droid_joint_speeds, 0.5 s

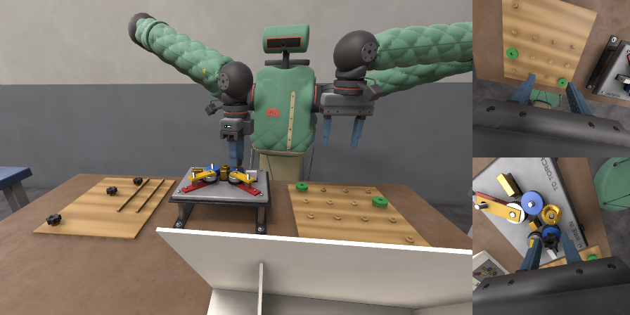R joints 128 31 -125 106 118 -69 157, 740 -91 132, 1 1 -100, -99 12 -1, 38. L joints 123 44 -110 110 -68 86 69, 707 172 189, 0 0 -100, 14 -99 0, 60. Torso joints 533. Camera 1300 44 376, -90 -22 -38, -23 97 -1

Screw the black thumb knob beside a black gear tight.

[-0.17, 0.09, 0.22, 0.01, -0.15, -0.14, -1.56, 0.65, 0.00, 0.00, 0.00, 0.00, 0.00, 0.00, 0.00, 0.46, -0.001]
